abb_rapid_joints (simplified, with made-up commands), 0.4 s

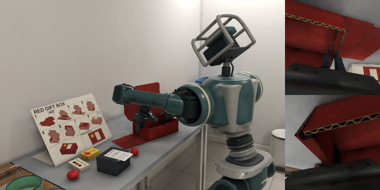R joints 83 34 -101 100 57 -69 76, 532 -129 803, 42 -1 -91, 3 100 0, 9. L joints 96 30 -113 101 67 -63 78, 527 113 830, 40 0 -92, 1 100 1, 14. Torso joints 326. Base. Camera -602 1022 1390, 75 -62 -23, -64 -76 -2
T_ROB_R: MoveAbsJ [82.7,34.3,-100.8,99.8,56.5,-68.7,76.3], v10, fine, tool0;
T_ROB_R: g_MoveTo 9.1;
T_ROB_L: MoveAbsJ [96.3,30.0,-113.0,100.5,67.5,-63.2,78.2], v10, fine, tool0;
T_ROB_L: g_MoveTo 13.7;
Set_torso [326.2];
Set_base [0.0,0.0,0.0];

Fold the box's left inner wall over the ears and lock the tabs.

T_ROB_R: MoveAbsJ [81.5,34.1,-101.6,98.7,55.0,-67.3,76.5], v30, fine, tool0;
T_ROB_R: g_MoveTo 0.0;
T_ROB_L: MoveAbsJ [102.1,34.4,-109.3,94.5,88.8,-71.5,59.0], v200, fine, tool0;
Set_torso [324.3];
Set_base [0.1,-0.1,0.0];
